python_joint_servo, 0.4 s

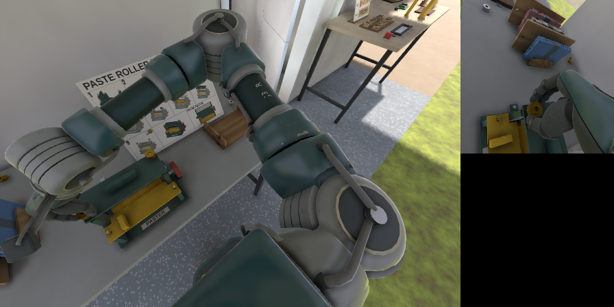R joints 100 18 -97 120 -114 58 -124, 392 159 158, 0 0 -100, 56 83 0, 20, tips 15 29 124, 23 64 125, 7 65 125, -10 41 61, -21 40 55. Torso joints 638. Base. Head -39 57. Camera 106 -45 548, 42 -35 -84, -63 -77 0
arm.servo_j([1.743, 0.312, -1.688, 2.091, -1.988, 1.013, -2.164])
arm.gripper.move(0.020)
arm.move_thumb(0.015, 0.029, 0.124)
arm.move_index(0.023, 0.064, 0.125)
arm.move_middle(0.007, 0.065, 0.125)
arm.move_ring(-0.010, 0.041, 0.061)
arm.move_little(-0.021, 0.040, 0.055)
torso.move(0.638)
base.move(0.000, 0.000, 0.000)
head.move(-0.685, 0.989)

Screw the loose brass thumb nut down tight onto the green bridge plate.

arm.servo_j([1.755, 0.071, -1.667, 2.061, -2.066, 1.594, -1.259])
arm.gripper.move(0.005)
arm.move_thumb(0.016, 0.042, 0.120)
arm.move_index(0.023, 0.058, 0.123)
arm.move_middle(0.006, 0.057, 0.122)
arm.move_ring(-0.010, 0.042, 0.057)
arm.move_little(-0.021, 0.041, 0.052)
